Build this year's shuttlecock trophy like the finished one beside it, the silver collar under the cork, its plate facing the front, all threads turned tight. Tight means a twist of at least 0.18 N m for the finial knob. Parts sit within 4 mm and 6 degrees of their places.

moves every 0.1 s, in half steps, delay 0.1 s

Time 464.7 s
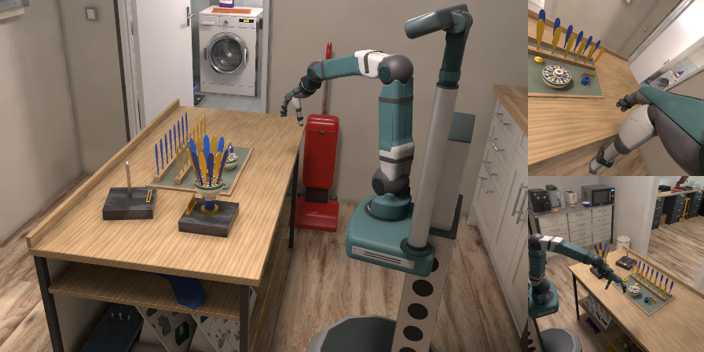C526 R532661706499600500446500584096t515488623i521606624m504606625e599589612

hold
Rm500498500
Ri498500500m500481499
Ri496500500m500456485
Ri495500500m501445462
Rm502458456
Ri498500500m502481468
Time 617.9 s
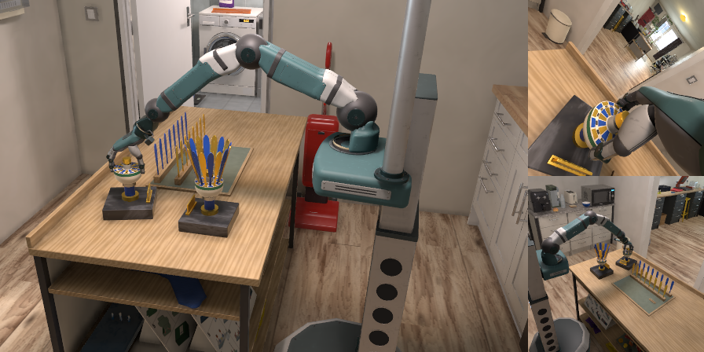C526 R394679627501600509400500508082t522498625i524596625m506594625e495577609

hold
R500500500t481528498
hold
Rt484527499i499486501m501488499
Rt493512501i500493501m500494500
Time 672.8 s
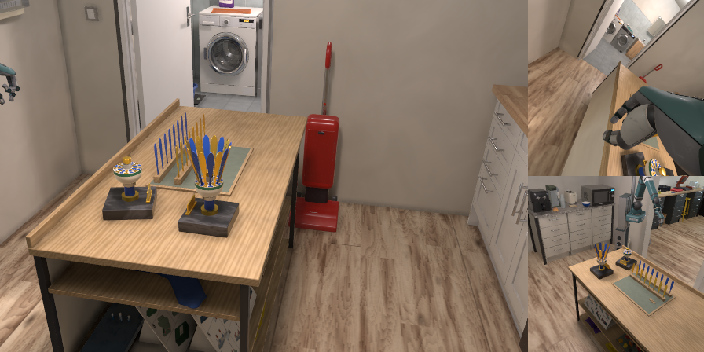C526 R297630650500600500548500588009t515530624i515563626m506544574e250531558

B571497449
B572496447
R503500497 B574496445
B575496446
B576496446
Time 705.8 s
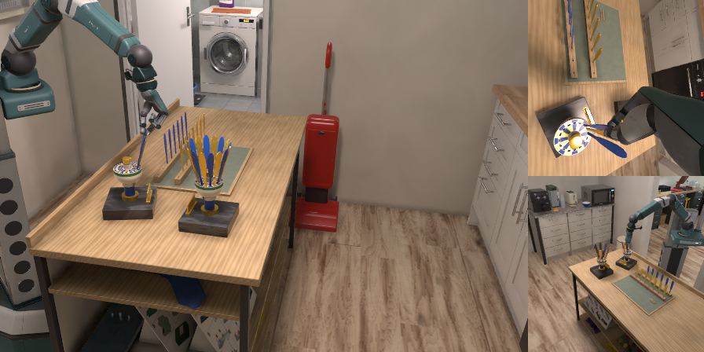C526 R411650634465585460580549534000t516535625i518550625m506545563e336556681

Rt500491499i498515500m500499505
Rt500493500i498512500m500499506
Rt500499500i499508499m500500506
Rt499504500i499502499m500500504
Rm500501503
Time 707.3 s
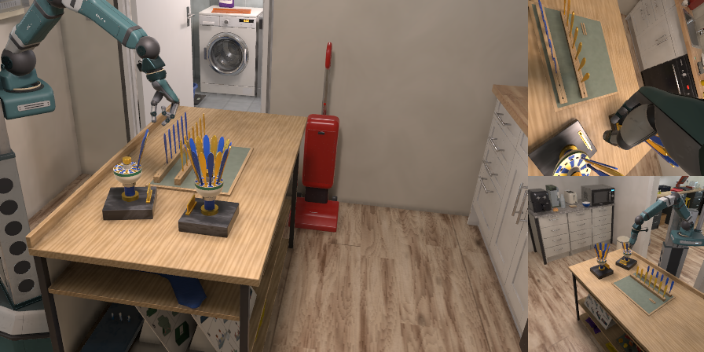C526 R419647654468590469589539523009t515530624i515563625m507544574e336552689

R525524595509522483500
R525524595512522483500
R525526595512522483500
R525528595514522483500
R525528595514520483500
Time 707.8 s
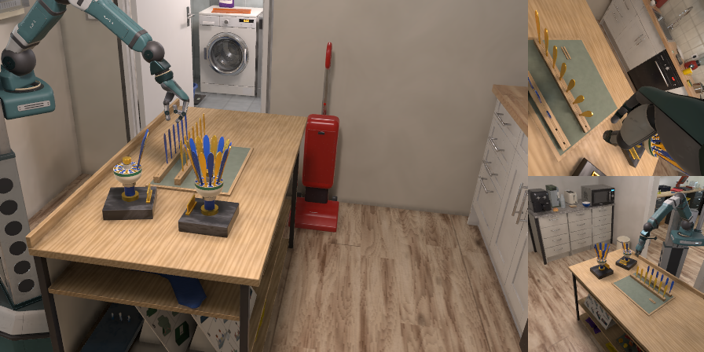C526 R426654679478596484597524506008t515530624i515563625m507543575e336550698

R524528594516518482500
R524530594516518482500
R524530594519518482500
R524528594520518483500
R521526588520516483500
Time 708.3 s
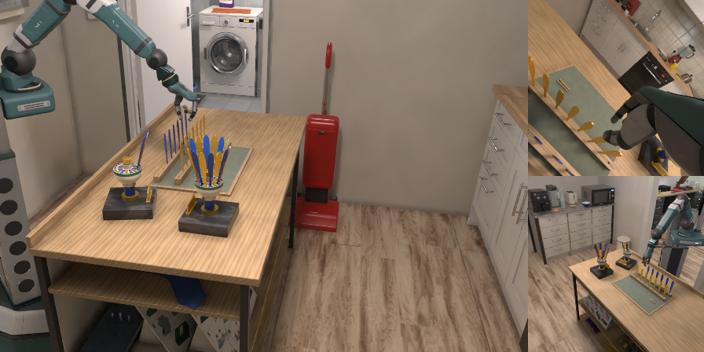C526 R433662704492600502599508491008t515530624i515563625m507543575e339552706

R520524578519512485500
R513532554512508489500
R507540527506504494500
R501528510
R500510503
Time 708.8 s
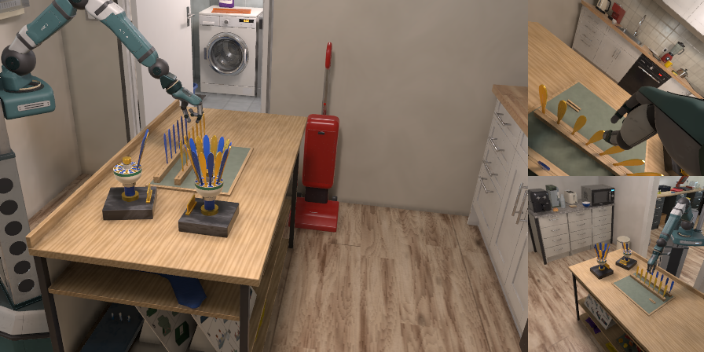C526 R437671718502599513599500484008t515530624i515563625m507543575e344556712

R499500501500500500500
hold
R500502500
R499514501499498496500
R496526501497496491500
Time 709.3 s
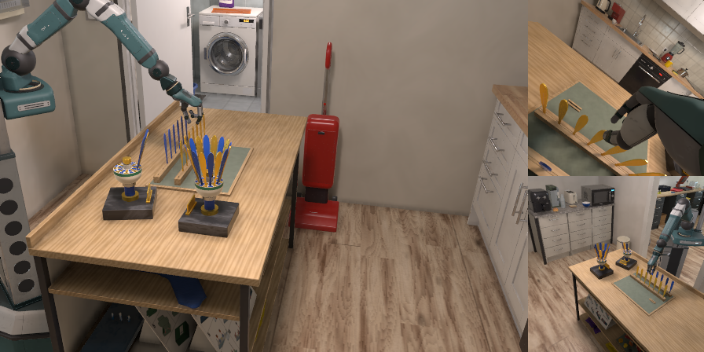C526 R437671719502599513599500484008t515530624i515563625m507543575e345557712

R497528500t501504499i501496499m500500498
R500522500t500502500i500498500m499500500
R500520500t500503500i500498500m499500499
R499518501t500506499i500495499m500500497
R500510500t500501500i500499500m500501500
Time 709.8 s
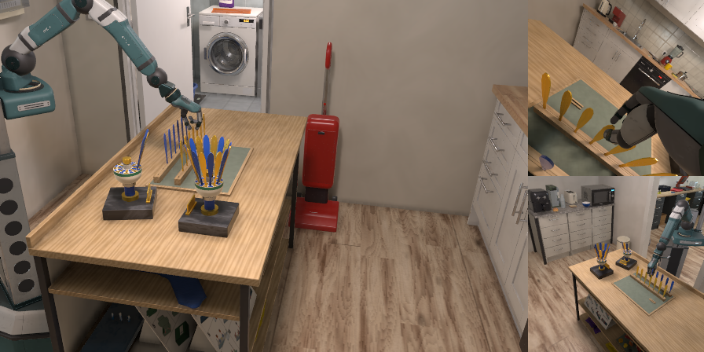C526 R437678719505599512599497485004t515533624i516561625m506543574e348560712

Rt500498501i500502501m500500501
R500500500m500500502
Rt500503501i500497501
Rt500505500i500495500
Rt500507500i500493500
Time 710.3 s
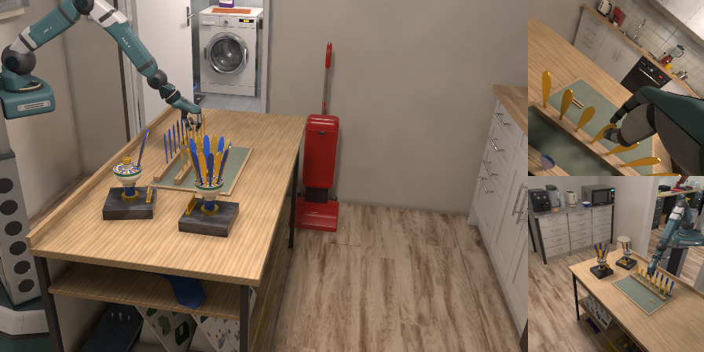C526 R437679719505599512599497485003t515534625i516560626m506543574e348561712

Rt500506500i501493500
Rt500505500i501494500
Rt500503499i501495499
Rt500507497i501492497m500500498
Rt501509496i501492497m500500497
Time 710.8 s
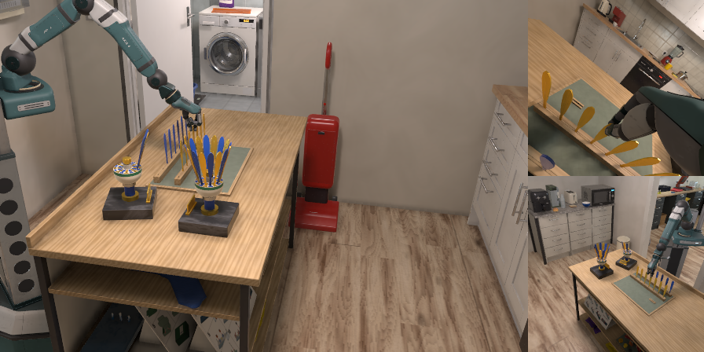C526 R437679719505599512599496485000t515539625i517553626m506543574e348561712

Rt501510496m500500497
R500496500t501510497i501495498m500500497
R500480500m500500497
R497460500
R492446497497496503500m500500497
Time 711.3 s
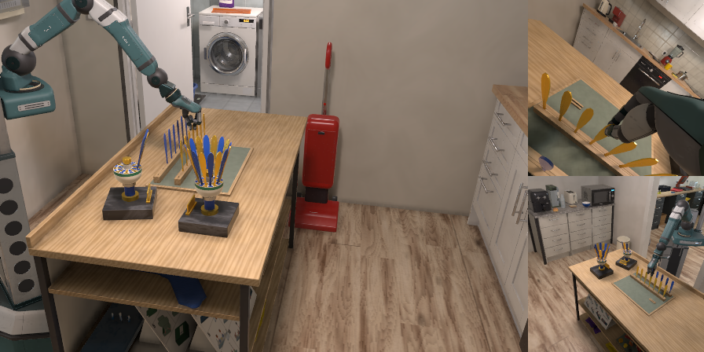C526 R437676719505599512599497485000t515538625i517550625m506544569e348560712

R487446493493492507500
R479458481487486512500m500500497
R471472467483482517500
R470478454481478521500m500500497
R473478446480476522500
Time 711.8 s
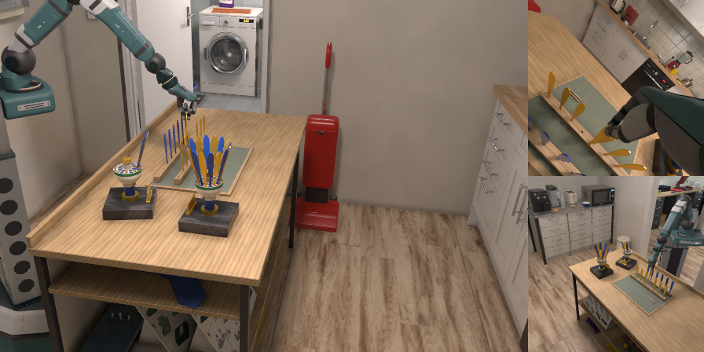C526 R431665713495600502600505496000t515538625i517550625m506544565e340552711

R477476439480474522500
R480472433481472524500m500501499
R480470427483472522500
R479472426485472522500
R477476427487470524500
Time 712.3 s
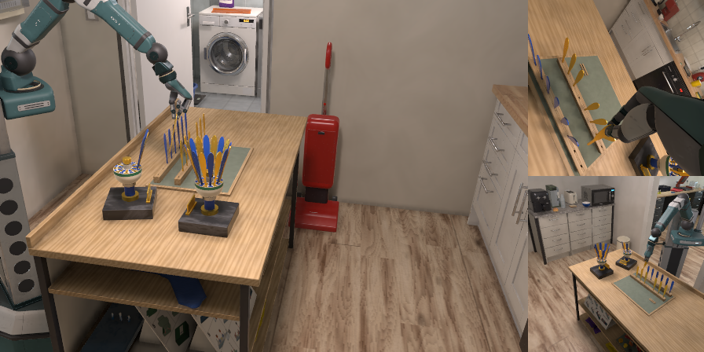C526 R424658696477595481595526518000t515538625i517550625m506544563e338550705

R477478427488470522500
R476478426491470522500
R475478425492468524500
R473478423494468523500
R473478423497468520500t502511497i500497499
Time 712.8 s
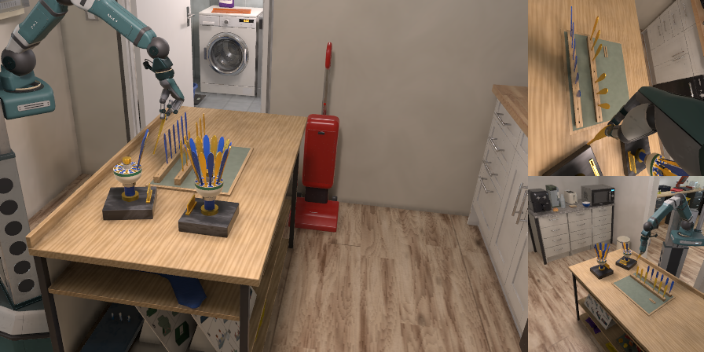C526 R417652676466587464578548540000t515538625i517550625m506545563e338551699

R475478422498468521500
R476476423501468521500
R477478433503470517500
R481486446503476514500
R488508467503484509500
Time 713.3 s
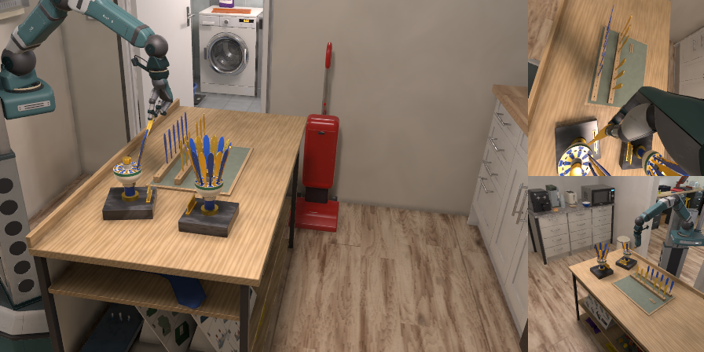C526 R411646656463581454555559559000t515539625i517551626m506545563e339554690

R495526486
R500522497
R500508500500500500500
hold
hold
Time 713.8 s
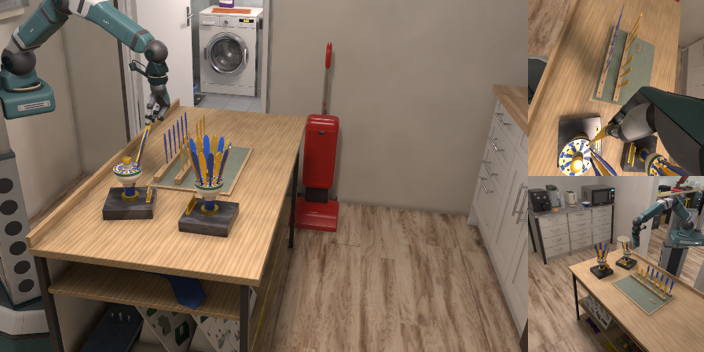C526 R409649653463580453550560562000t515539625i517552626m506545563e340557688

R500502497
R497502494500502500500
R497502494
hold
hold
hold
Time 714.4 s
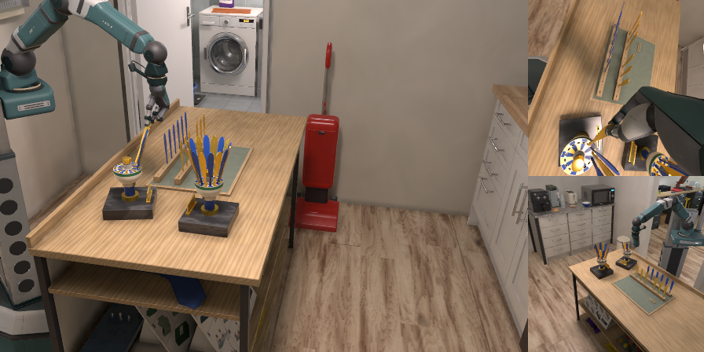C526 R409650652463580453551560562000t515539625i517552626m506545563e340557687

R500506500
R500512500
R500510500
R500504497
R500498492500502500500
R500494483
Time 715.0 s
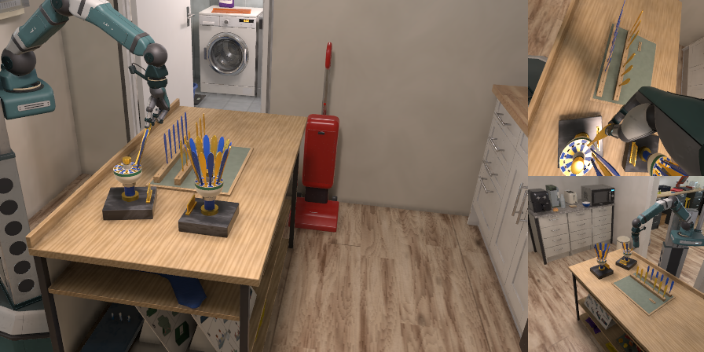C526 R409652652463580453551560562000t515539625i517552626m506545563e341558687

R499490470500506500500t503510496i501495498
R495486460500508500500
R492488457500508500500
R488492459500508500500
R488500470500506500500
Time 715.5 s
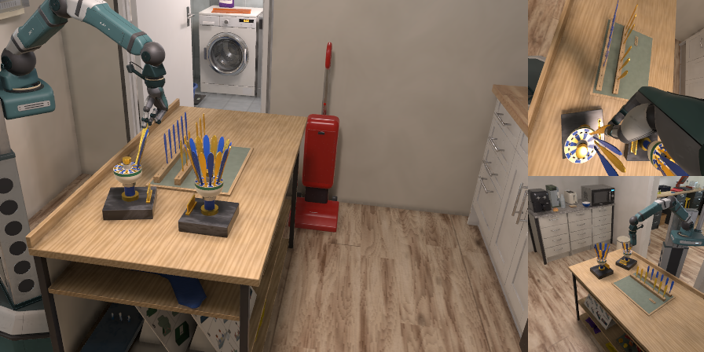C526 R408649644460580455554560559000t516538625i517551625m506545563e341559683

R488506481500504500500
R493506493
R497502497
hold
hold
Rt502509497i500498499
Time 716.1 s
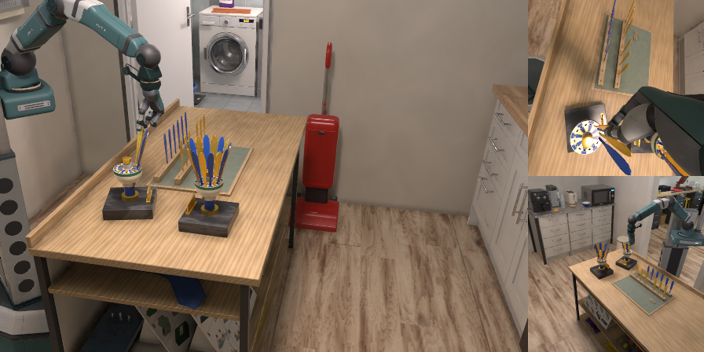C526 R406649640459580457556560557000t516537625i517550625m506545563e340559681

Rt501503499i500499500
Rt500499500i500501500
Rt500497500i500503501
Rt500496499i499505501
Rt500491499i498516500m500499505
Rt500493499i498513499m500498507
Rt500499500i499510500m500499508
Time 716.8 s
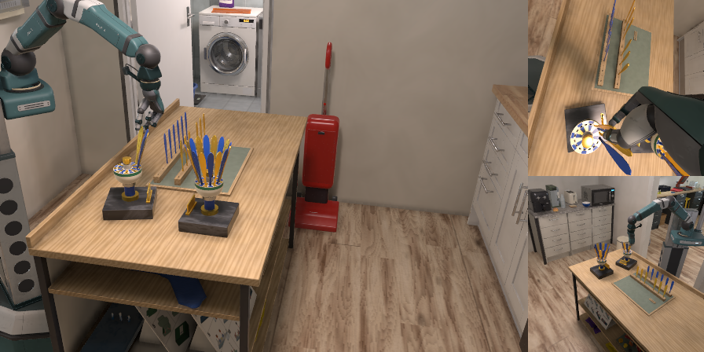C526 R406649640459580457556560557007t515530624i516558626m506544566e340559681

Rt500504500i500502500m500500505
Ri500498500m500501504
R501496501m500500502
R504482507m500500502
R508468514t500499500i500501500
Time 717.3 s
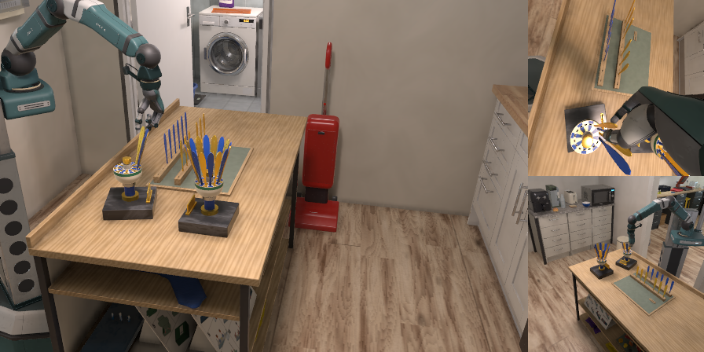C526 R406649640459580457556560557006t515532624i515562626m506543573e340559681

R512468533499504496500t500499500i500501500
R512478553496510493500t500498500i500502500
R511500575497520489500i500501500
R511518592497528486500
R512524599499532484500
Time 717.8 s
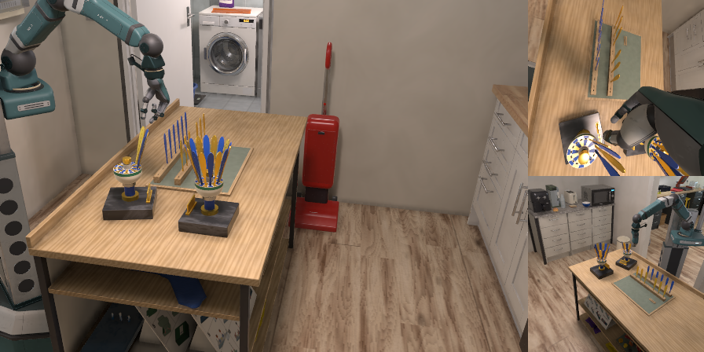C526 R409645653459582459565557550009t515530624i516563626m506543574e337554687

R514522604500532483500
R512520605502530482500
R512518605503530480500
R512518605506530480500
R514520606509530480500
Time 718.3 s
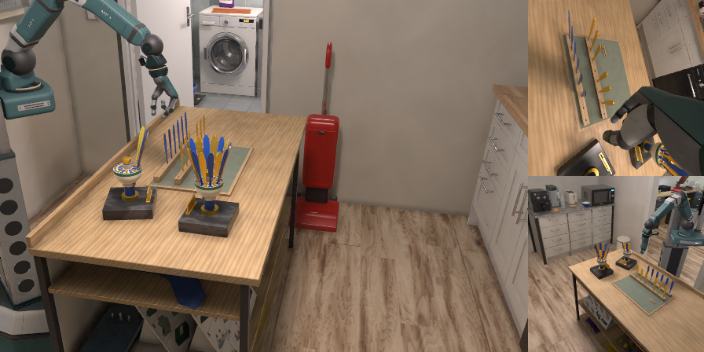C526 R413650681464589472585544529009t515530624i516563626m506543574e334548699

R512522605510530479500
R511524603513528479500
R511524603516528479500
R511526606519526479500
R509526605520526481500
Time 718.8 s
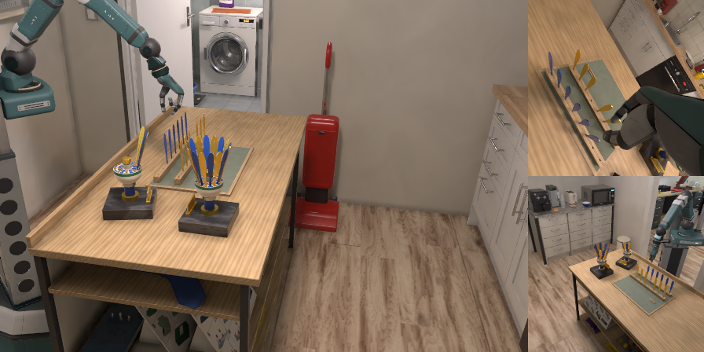C526 R417657708476597491597525509009t515530624i516563626m506543574e332545708

R511526603523524481500
R509526602524522479500
R511524601526520481500
R510522594527518482500
R508522584526516484500
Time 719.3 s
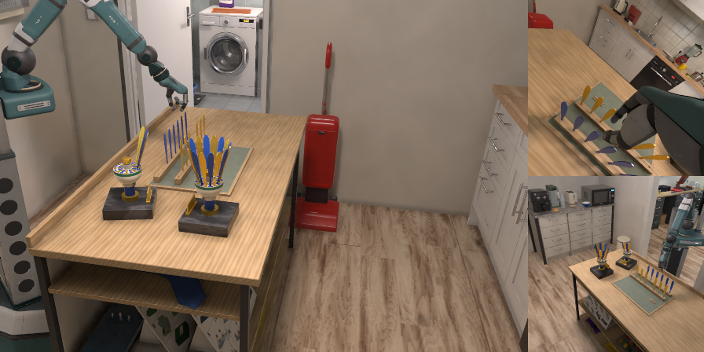C526 R420664736494599515599507492009t515530624i516563626m506543574e333547717

R506532558519510488500
R504540533510506493500
R501528513
hold
R499500501500500500500
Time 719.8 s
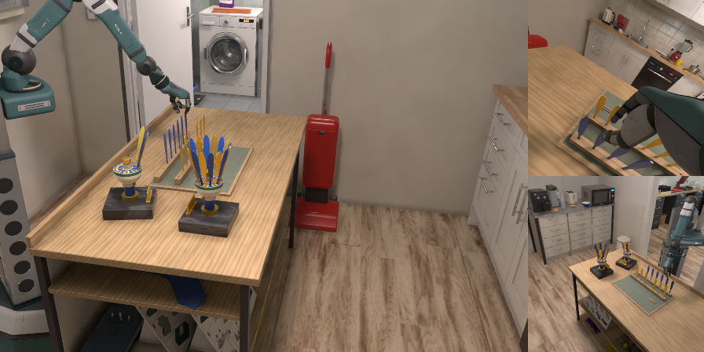C526 R422671746503596527599501485009t515530624i516563626m506543574e338551722

R499500501
R500504500
R497516500499496496500
R496526501497494494500t500501500i500499500
R497528503499496496500
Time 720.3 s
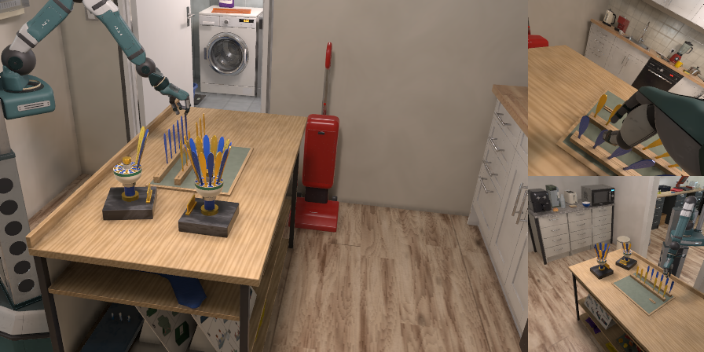C526 R422673747504596526599499487009t515530624i516563626m506543574e339552723

R500524500
R499520499t500505499i500495499m500500499
R500518500t500500501i500499500m500500501
Rt500503499i500496499m500500499
R500504500t500499500i500502500m500500501
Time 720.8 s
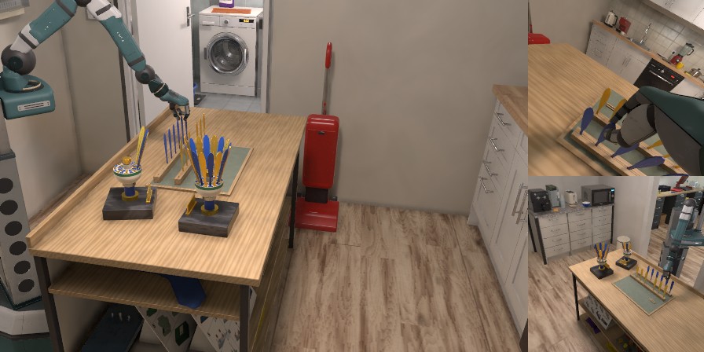C526 R421679747505596526599498488005t515532624i516560625m506543574e342556724

hold
Rt500503501i500497501
Ri500497501
Rt500505500i500495500
Rt500506500i501493500
Rt500506500
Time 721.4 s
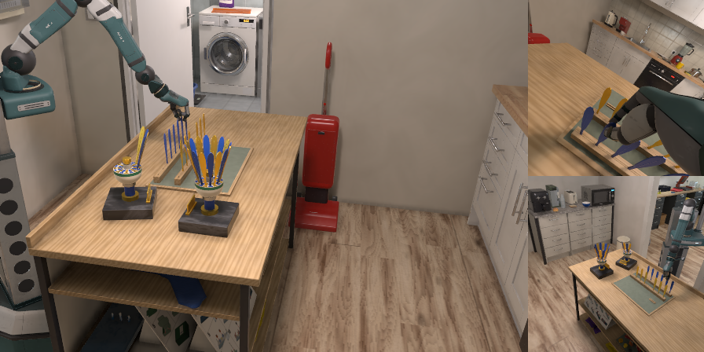C526 R421679747505596526599498488000t515536625i516557626m507543575e343556724

Rt500505500i501494499
Rt500502499
Rt500506497i501493497m500500498
Rt500509496i501492497m500500497
Rt501510497m500500497
Rt501509497i501494498m500500497
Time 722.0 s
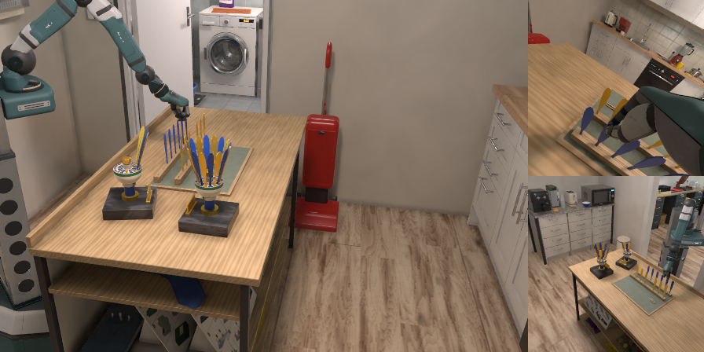C526 R422679747505596526599498488000t515538624i517551625m507543572e343556724

R499490501m500500497
R499470501m500500497
R496452499499498501500
R490446496496496501500m500500497
R483452488490492507500
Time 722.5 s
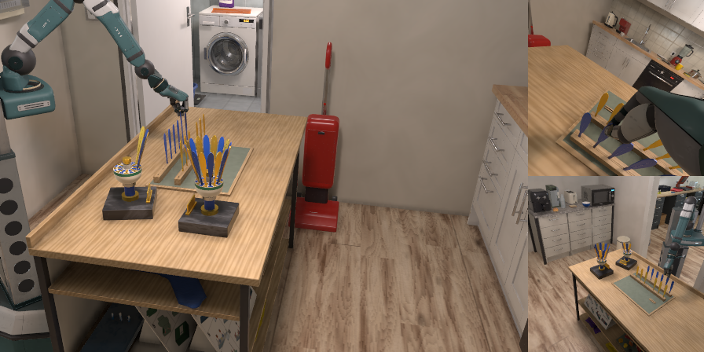C526 R421672747505597525599498489000t515538625i517550625m507543568e340553723

R474466478484486512500
R470478465480480517500i501495498m500500497
R473482457476478518500
R480482447477476519500
R483480439477476519500m500501498
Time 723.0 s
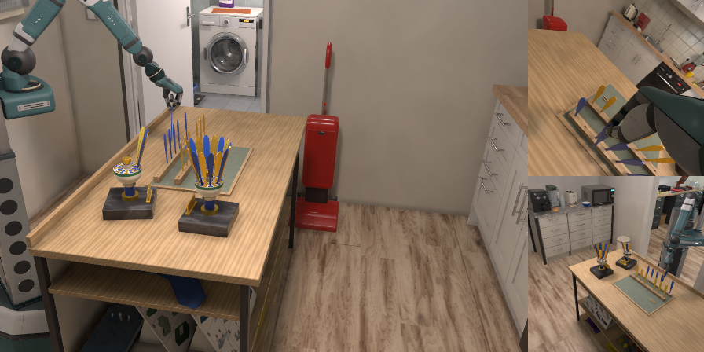C526 R414665738490599508599510504000t515538625i517550625m507543564e332546720

R487480432477474519500
R490478429480474519500
R493478426481474521500
R494478425483472519500
R493480423485472520500
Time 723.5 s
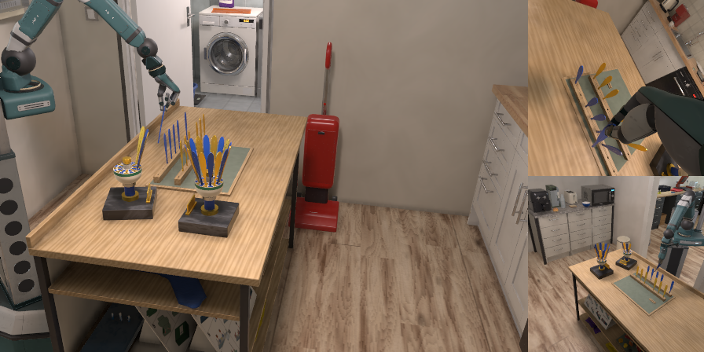C526 R410659719473595485593530523000t515538625i517550625m507544563e330544714

R492480422487472521500
R492482422490470521500t502510497i500497499m500501500
R492482422491468520500
R492484422493468521500
R490484421495468521500
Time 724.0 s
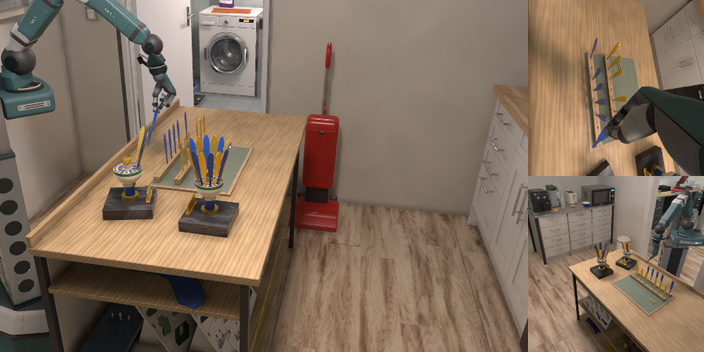C526 R407654698464587466576549543000t515538625i517550625m507545563e332545707

R490484421498468521500
R490486421500468520500
R492484419502468520500
R490484418504468518500
R492482419507468519500
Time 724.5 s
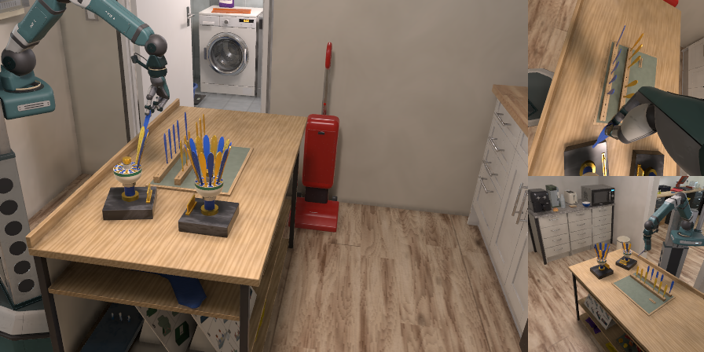C526 R404649676460579454550561562000t515538625i517551625m507545563e336549699

R492480422508468517500
R491482431510470516500
R493488440510476513500
R497502459507482510500
R499522482504490504500
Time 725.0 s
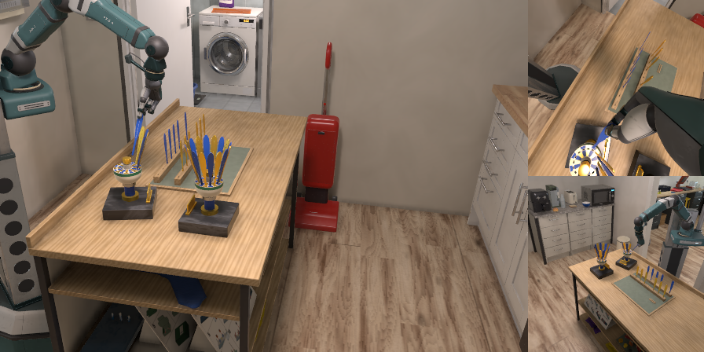C526 R401645657462578450524560576000t515538625i517551625m507545563e340556689

R500526497
hold
R501502501500500500500t503510497
hold
hold
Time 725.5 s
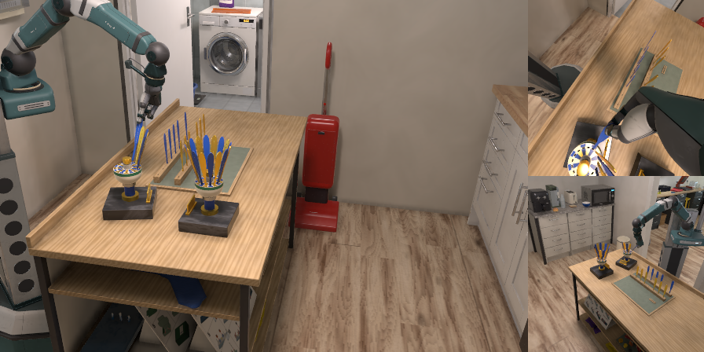C526 R401649656462578450521560578000t516539625i517551625m507545563e342558688

R500502497
R500504492500502500500
R502504493
hold
hold
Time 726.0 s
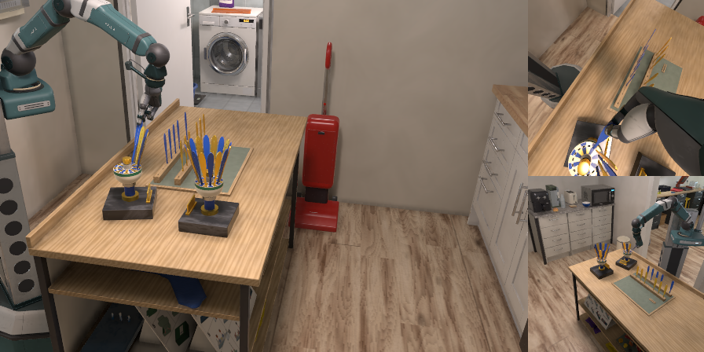C526 R402650654462578450521560577000t516539624i517551626m507545563e342559687

hold
R499508501
R499514501
R499512501
R500506497
R500500492500502500500
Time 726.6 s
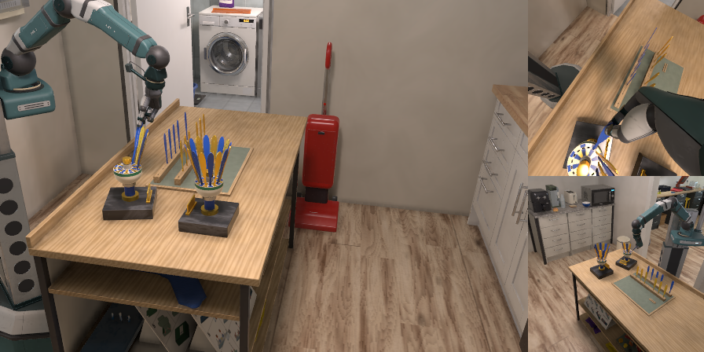C526 R402652655462578450521560577000t516539624i517551626m507545563e343560687

R500494486
R500490475500504500500
R498488466500508500500
R498490460500508500500
R495494460500508500500
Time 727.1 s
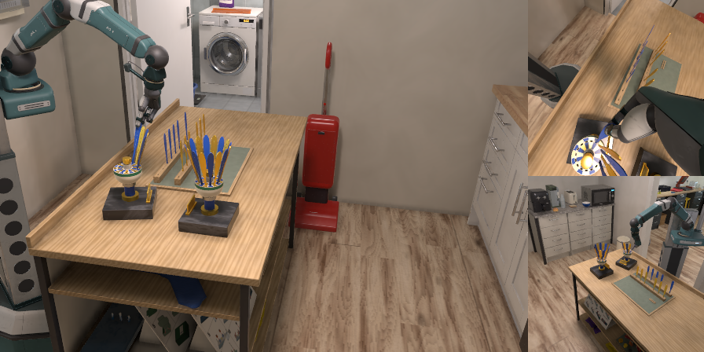C526 R401650650460578452524560577000t516539624i517551626m507545563e343561684

R495500469500506500500
R495506480500504500500
R497504491
hold
R501500501
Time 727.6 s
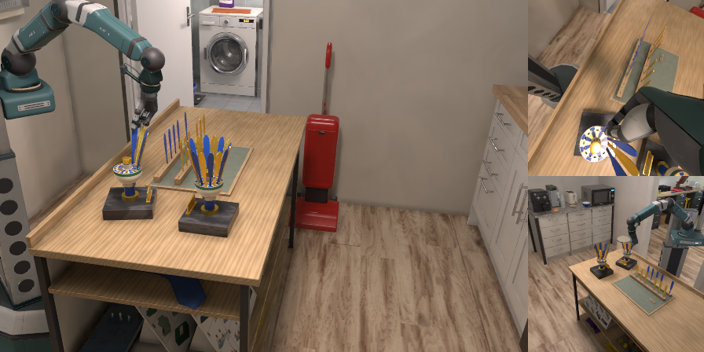C526 R400650642458578454527560576000t516538625i517551626m507545563e342563680

hold
Rt501508498i501496499
Rt500503499i500499499
Rt500499500i500501500
Rt500497500i499503501
Rt501496500i499506501
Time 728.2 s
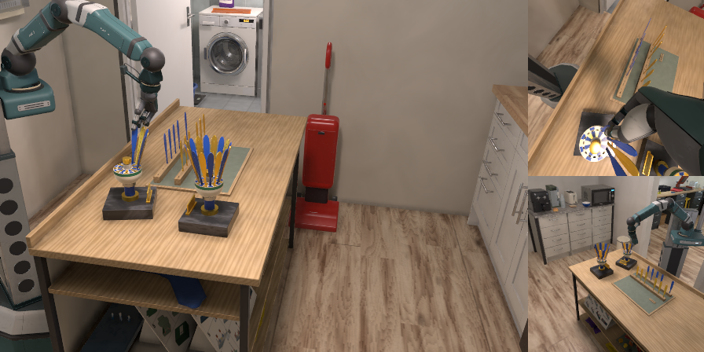C526 R400650642458578454527560576000t515536625i517551625m507545563e342563680

Rt501493499i498514500m500499505
Ri498513499m500498507
Rt499499500i499507499m500498507
Ri500502500m500501504
Ri500499500m500501503
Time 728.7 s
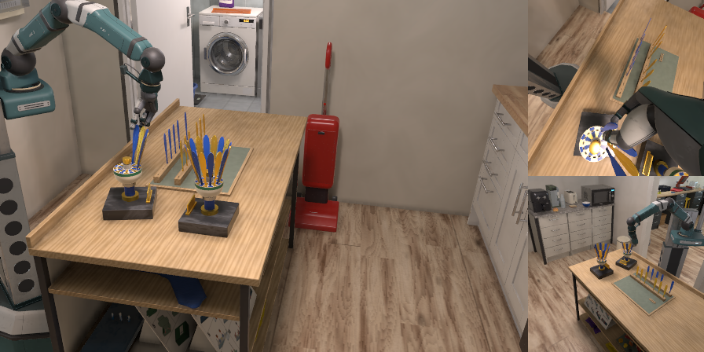C526 R400650643458578454527560576009t516529624i515563625m507543569e342563681

R501496501t500501500m500500502
R501482507m500500502
R504468516m500500502
R509466533497504497500
R517478550493510493500t500498500i500502500
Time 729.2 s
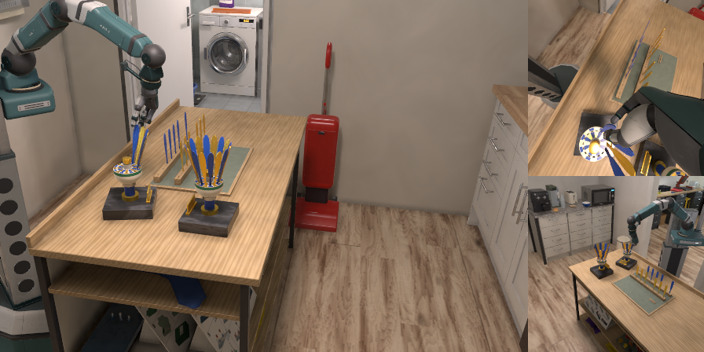C526 R401646644458578454527560575007t515532625i515562625m507544573e342561682

R524498568490520490500m499499501
R527516580489528486500i500501500
R532522585490532484500
R534520590492532483500
R534518593493532481500
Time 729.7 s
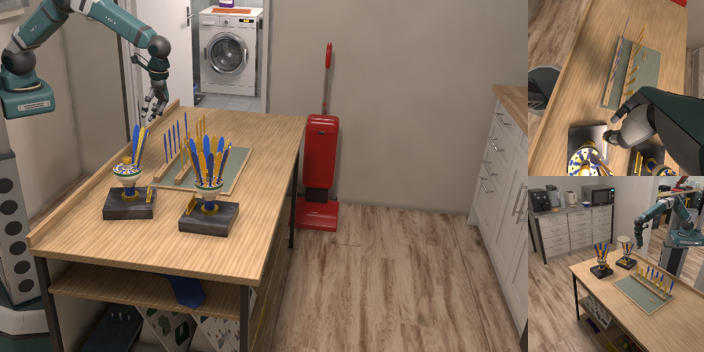C526 R407646662457578455547562563009t515530625i515563625m506543574e341556691

R534516593495532480500
R534514593498534480500
R534516593500534480500
R532516591502532479500
R532516591505532479500
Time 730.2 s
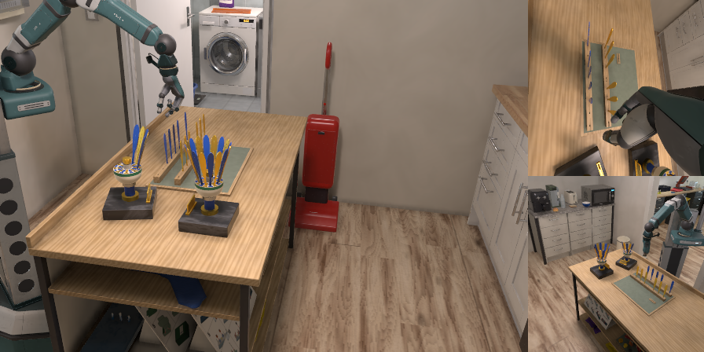C526 R417651687459584466573553542009t515530625i515563625m506543574e340553702

R532516591507532479500
R531518590510530479500
R529520588512530478500
R532520588515528478500
R531520590516528479500
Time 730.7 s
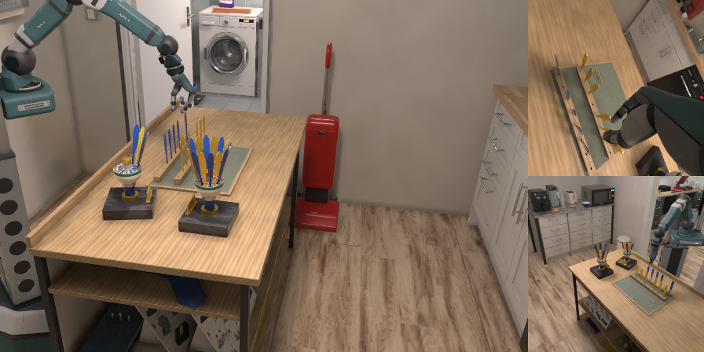C526 R426656711468593483591535522009t515530625i515563625m506543574e341552711

R531522590519528479500
R531522587520526481500
R530520585522524482500
R531518584523524481500
R531518581526524481500
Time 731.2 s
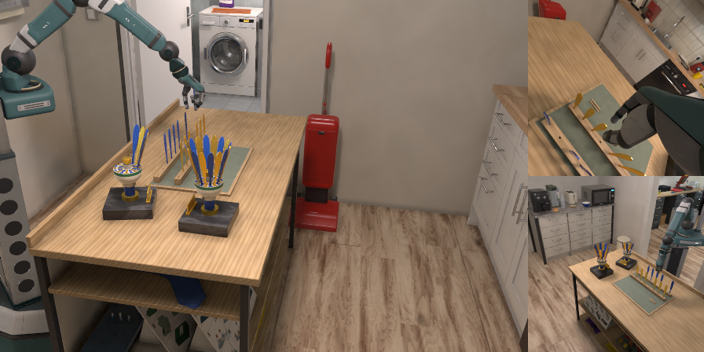C526 R435662735484599505599516502009t515530625i515563625m506543574e343555719

R530516577524522482500
R527518568523518483500
R519530548517512489500
R509540527510506493500
R504528510
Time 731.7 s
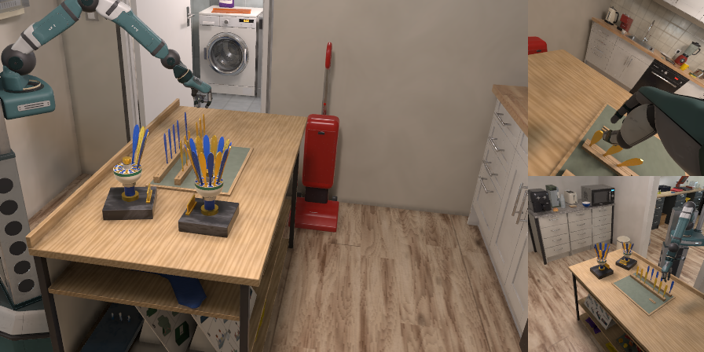C526 R443667754501596527599503487009t515530625i515563625m506543574e347561726

hold
hold
hold
R497514500499498496500
R496528501497494491500t501501499i500499500
